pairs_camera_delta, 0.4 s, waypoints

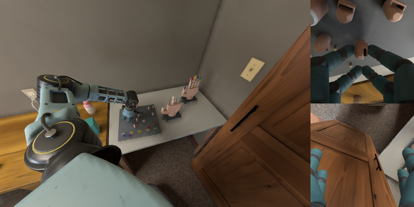R 365 -16 80, 0 70 71, -78 -45 44, 112, tips 19 -66 131, 19 66 131, -19 66 131, -19 -66 131. L -197 106 738, -30 61 73, -23 70 -68, 15, tips 19 14 131, 19 -17 131, -19 -6 131, -19 6 131. Base. Head 39 46. Camera 651, 0 -70 -72

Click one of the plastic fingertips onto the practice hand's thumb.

R: position x=+0 y=+0 z=+0 rotation rx=+0.1 ry=+0.0 rz=+0.0 | L: position x=+48 y=-42 z=-36 rotation rx=+0.0 ry=-4.5 rz=-4.9 grip=-15 thumb thumb_x=+0 thumb_y=-23 thumb_z=-13 index index_x=+0 index_y=+36 index_z=-22 middle middle_x=+0 middle_y=+35 middle_z=-26 ring ring_x=+0 ring_y=-34 ring_z=-25 | base forward=+0 left=+0 turn_left=+0.0 | head pan=-0.1 tilt=+0.0
